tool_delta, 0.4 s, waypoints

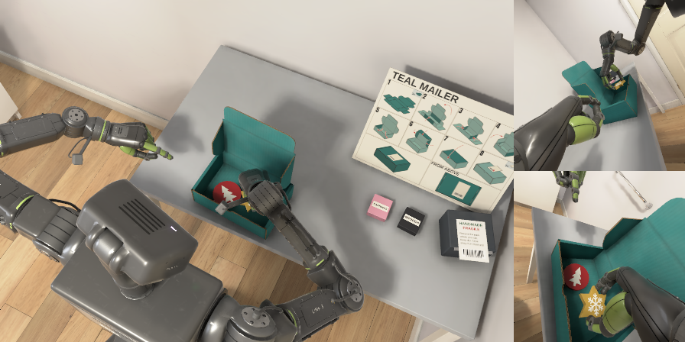R 0 1249 600, 5 100 1, -29 1 96, 47, tips 15 14 124, 23 76 126, 6 76 125, -10 42 56, -22 42 51. L -272 1219 707, 47 88 -5, -88 47 6, 0, tips 33 -78 95, 29 -110 122, 5 -40 64, -10 -38 59, -22 -37 55. Base. Camera 2136, 1 88 48, 100 -1 0

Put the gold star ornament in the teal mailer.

R499499510499500500486t500511499i499494498m500495499r500500500l500500500 L500500500t500500501i499500500m500500500r500500500l500500500 B500500500
